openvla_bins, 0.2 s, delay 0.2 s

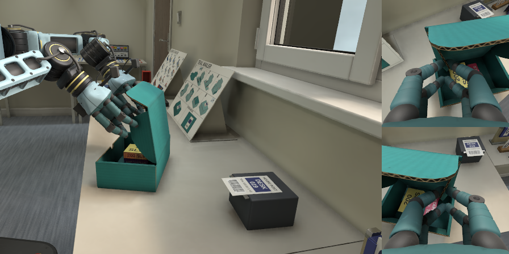R -153 0 723, 69 66 30, 11 31 -94, 0, tips 20 -6 130, 19 7 130, -19 5 131, -19 -5 130. L -143 -55 895, 65 76 2, -30 28 -91, 0, tips 20 6 130, 19 -8 130, -19 -6 130, -19 4 131. Base. Camera 397, 6 -95 -31

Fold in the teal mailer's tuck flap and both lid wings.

125 131 124 129 107 121 0 128 128 128 129 128 128 128 128 128 128 128 128 127 127 135 127 148 132 0 128 128 128 128 128 128 128 128 128 128 128 128 128 128 128
